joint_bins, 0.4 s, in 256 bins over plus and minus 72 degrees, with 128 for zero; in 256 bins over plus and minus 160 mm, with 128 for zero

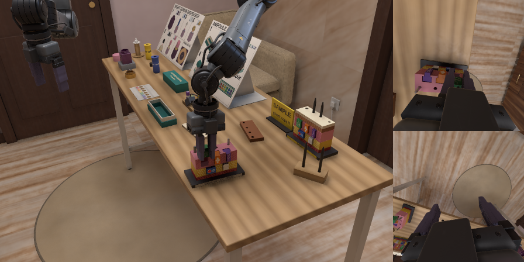R joints 12 -7 -42 100 8 -114 35, 390 43 1110, 0 0 -100, 0 -100 0, 94. L joints -31 42 13 99 -54 -43 112, 268 485 933, 16 7 -99, 77 -64 8, 22. Torso joints 678. Base. Camera 937 906 1481, -71 -48 -51, -53 84 -5

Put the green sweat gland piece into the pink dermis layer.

128 128 128 128 128 128 128 255 129 128 127 126 126 128 128 30 128 128 128 128
